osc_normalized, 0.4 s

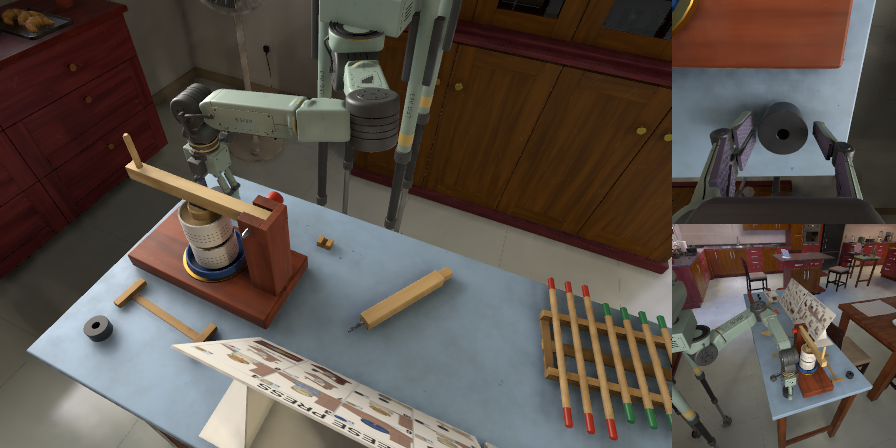R 596 -197 832, 0 0 -100, -3 -100 0, 74. Base. Camera 1126 335 1518, -62 -25 -75, -41 91 3

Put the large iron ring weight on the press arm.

[0.005, 0.000, -0.003, 0.000, 0.000, 0.000, 0.27, 0.000, 0.000, 0.000]
